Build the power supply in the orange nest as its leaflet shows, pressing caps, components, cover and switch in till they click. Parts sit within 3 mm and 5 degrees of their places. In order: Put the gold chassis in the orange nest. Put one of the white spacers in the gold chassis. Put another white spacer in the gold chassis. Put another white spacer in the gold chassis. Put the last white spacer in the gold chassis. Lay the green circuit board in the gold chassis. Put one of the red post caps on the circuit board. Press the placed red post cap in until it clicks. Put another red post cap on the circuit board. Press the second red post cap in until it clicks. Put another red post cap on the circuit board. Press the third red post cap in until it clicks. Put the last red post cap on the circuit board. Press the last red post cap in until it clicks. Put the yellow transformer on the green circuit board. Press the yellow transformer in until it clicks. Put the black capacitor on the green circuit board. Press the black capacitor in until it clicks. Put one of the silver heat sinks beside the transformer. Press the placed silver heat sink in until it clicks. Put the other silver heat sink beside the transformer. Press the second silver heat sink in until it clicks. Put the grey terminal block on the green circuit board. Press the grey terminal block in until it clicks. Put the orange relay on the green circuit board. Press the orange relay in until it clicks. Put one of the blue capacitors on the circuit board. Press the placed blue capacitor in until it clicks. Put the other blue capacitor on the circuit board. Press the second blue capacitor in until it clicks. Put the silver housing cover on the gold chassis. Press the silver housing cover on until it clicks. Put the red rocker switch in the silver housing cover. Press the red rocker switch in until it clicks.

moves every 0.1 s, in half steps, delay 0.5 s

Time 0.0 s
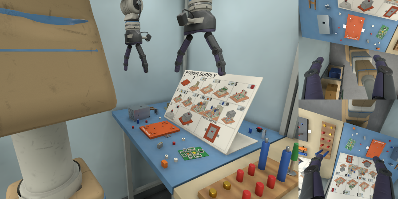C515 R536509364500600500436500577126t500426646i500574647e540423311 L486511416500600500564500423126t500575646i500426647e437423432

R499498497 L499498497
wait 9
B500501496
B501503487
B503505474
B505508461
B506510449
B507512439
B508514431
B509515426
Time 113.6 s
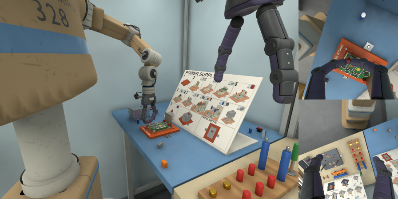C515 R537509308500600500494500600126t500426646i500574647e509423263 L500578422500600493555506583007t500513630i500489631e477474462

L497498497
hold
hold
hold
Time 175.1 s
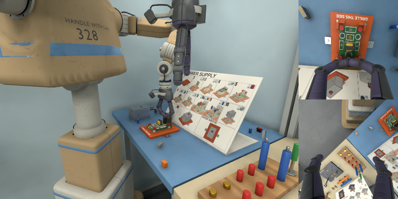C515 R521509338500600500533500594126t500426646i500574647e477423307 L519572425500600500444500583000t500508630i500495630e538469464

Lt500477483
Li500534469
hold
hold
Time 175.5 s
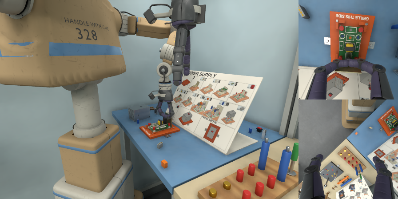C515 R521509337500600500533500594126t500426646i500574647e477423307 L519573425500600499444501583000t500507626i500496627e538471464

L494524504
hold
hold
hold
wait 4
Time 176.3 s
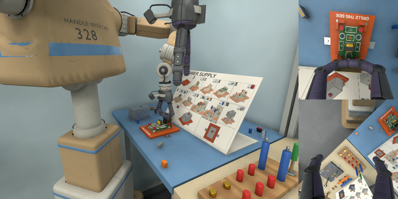C515 R521509337500600500533500594126t500426646i500574647e477423307 L519573425500600499444501583000t500506626i500496626e538471464

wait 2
Lt500478483i500533469
hold
Rt500512500i500488500 L497514503t500481486i500529474
L497492503t500492495i500515489e501488492
Rt500511500i500489500 L497472501t500507502i500495501
Rt500507499i500490499 L496456498500502500500t500512503i500486503
Rt500506500i500489500 L494434493500504500500t500518505i500480504
Rt500506500i500489500 L488408486500506500500t500513502
Rt500506500i500489500 L489390480500510500500t500506501i500491502
Rt500507500i500489500 L488384478502512501500i500498500e491406485
Rt500507500i500489500 L488382478502514501500t500499500
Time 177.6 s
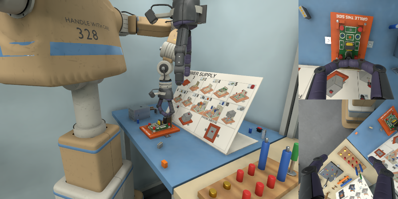C515 R521509338500600500533500594106t500438646i500561647e477422307 L519570425500600500444500583000t500509627i500495627e538468463

Rt500508500i500488500 L488378478502514501500t500498500
Rt500508500i500488500 L487380479502514501500i500501500
Rt500508500i500488500 L487378479502516501500i500501500
Rt500508500i500489500 L487376479502518501500e461414510
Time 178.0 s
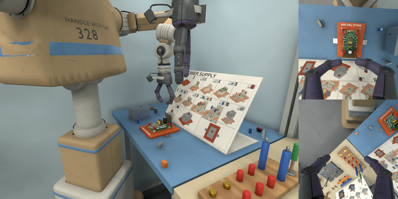C515 R521509338500600500533500594086t500446646i500548647e477422307 L517551423500600499449501586030t500524630i500477631e538455463

Rt500509500i500494500 L490376478501516503500i500501500e456418512
Rt500512500i500495500 L488380478499516502500t500499500i500501500e450424510
Rt500512500 L488378478499516502500i500501500e438420509
Rt500505499i500490498 L488378478502514501500e436428503
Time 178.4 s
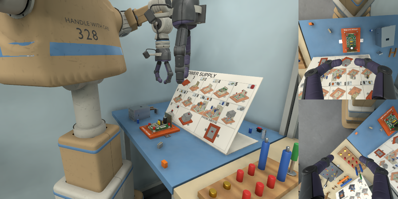C515 R521509338500600500533500594060t500456646i500533647e477422307 L515523418500600500459500591027t500522630i500478631e532431463

Rt500519494i500470488 L490378478502514501500e427430498
Rt500503500i500501500 L490384478499512502500e427436493
L491396481499510502500e434448487
L493418486500508500500
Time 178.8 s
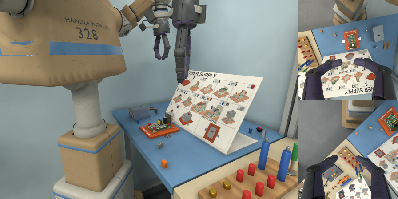C515 R521509338500600500533500594041t500469646i500526647e477422307 L513497414500600500471500596025t500521630i500479630e521413466

L494446489
L496470494e475484487
hold
hold
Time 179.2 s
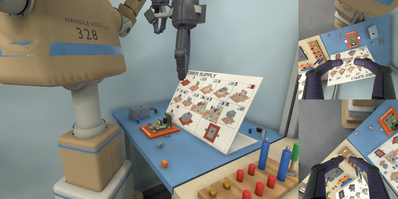C515 R521509338500600500533500594016t500479644i500512643e477422307 L512476410500600500478500598025t500521630i500480630e509403467

hold
hold
hold
R494496500
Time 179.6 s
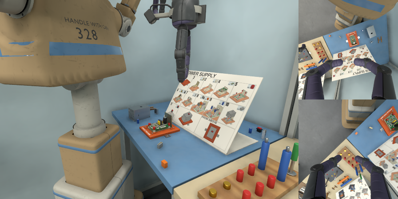C515 R521509337500600500533500594034t500475646i500525647e477422307 L511466408500600500481500598025t500521630i500480630e500396465

hold
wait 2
R497498501 B499499503
B498497510
B496493522
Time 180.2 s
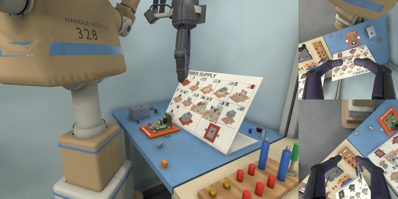C515 R520509337500600500533500594034t500475646i500525647e477422307 L511466408500600500481500598025t500521630i500480630e500397465

B494488533
L494498498 B492484544
B491481554
B489479562
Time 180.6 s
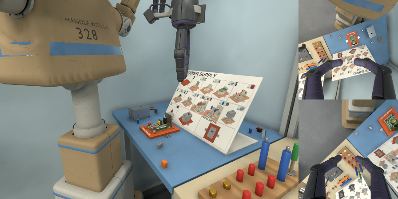C515 R521509338500600500532500595034t500475646i500525647e478422307 L511466409500600500479500598025t500521630i500480630e499397465

B488476569
B487474575
B487473580
B487472580
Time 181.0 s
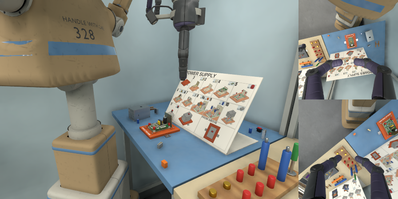C515 R522509344500600500520500598034t500475646i500525647e484422308 L504466413500600500467500595025t500521630i500480630e485397467

B487471581
B487472580
B487475574
B488476571
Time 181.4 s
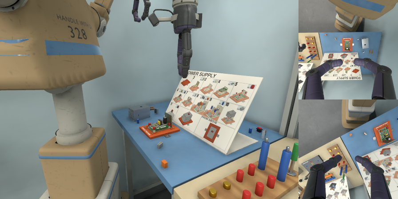C515 R523509355500600500499500600034t500475646i500525647e494422311 L491466418500600500448500585025t500521630i500480630e461397467

B489479562
B490481555
B492485543
B494488534
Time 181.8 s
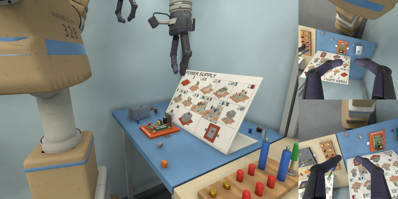C515 R523509366500600500475500597034t500475646i500525647e503422317 L476466420500600500430500571025t500521630i500480630e436397461

B496492522
B498496511
B501499507
B503499513
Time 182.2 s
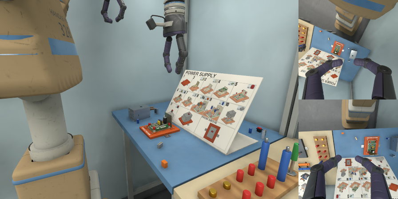C515 R520509374500600500460500592034t500475646i500525647e509422322 L465466419500600500419500559025t500521630i500480630e419397453

B505497524
B508496536
B510495547
B512494557
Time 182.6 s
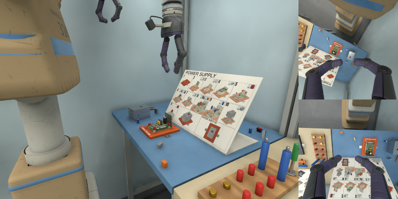C515 R519509376500600500456500590034t500475646i500525647e511422324 L463466419500600500417500555025t500521630i500480630e415397451

B513493563
B515493571
B516492575
B517492579
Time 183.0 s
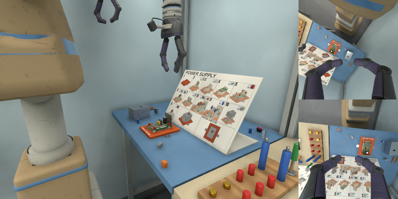C515 R520509386500600500447500585034t500475646i500525647e517422334 L460466423500600500411500546025t500521630i500480630e409397450

B518492580
B518492580
B517492577
B516492574
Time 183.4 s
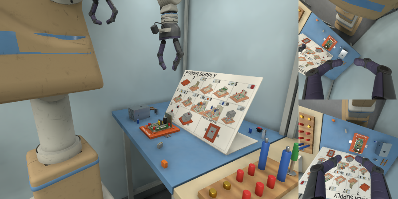C515 R520509407500600500431500572034t500475646i500525647e527422354 L453466431500600500404500527025t500521630i500480630e398397446

B514493569
B513494563
B512494554
B509495543
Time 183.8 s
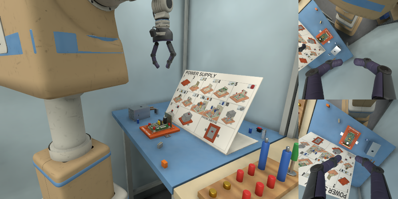C515 R514509430500600500416500554034t500475646i500525647e534422380 L443466437500600500400500504025t500521630i500480630e386397440

B507496533
B505498522
B502499511
hold
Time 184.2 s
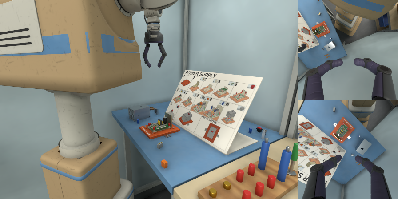C515 R505509446500600500407500538034t500475646i500525647e534422402 L434466441500600500401500486025t500521630i500480630e378397432

hold
hold
hold
hold
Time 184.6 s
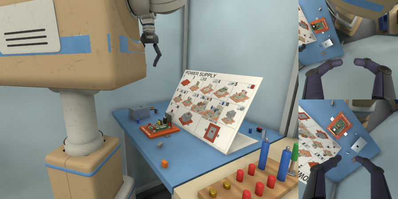C515 R502509452500600500405500531034t500475646i500525647e533422410 L431466442500600500402500479025t500521630i500480630e375397429

R499504497e504518506 L499504497e505514513
R499516497e508544512 L500518496e509536530
R502532496e511566515 L500534496e511556537
R501548498e511576515 L501546498e510562532
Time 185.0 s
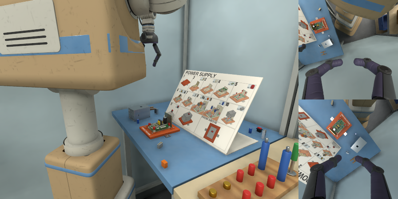C515 R502509452500600500405500531034t500475646i500525647e533422409 L431466441500600500402500479025t500521630i500480630e375397429

R501554498e509578515 L501552498e506558522
R500546496e505570513 L499546497e504550510
R498540495e502562510 L498540495e503544503
R498540495e501556507 L498540495e502544501
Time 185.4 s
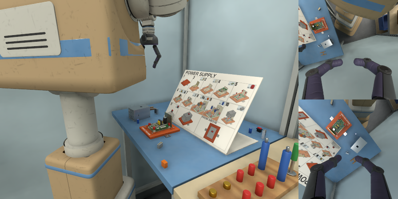C515 R501513452500600500405500531034t500475646i500525647e535430411 L431471441500600500402500479025t500521630i500480630e376403434

R500542496e500552504 L500542496e504544502
R501538498e498544504 L501538498e504542502
R501536498e497540501 L501536498e504540500
R499526497e496534500 L499528497e503536493
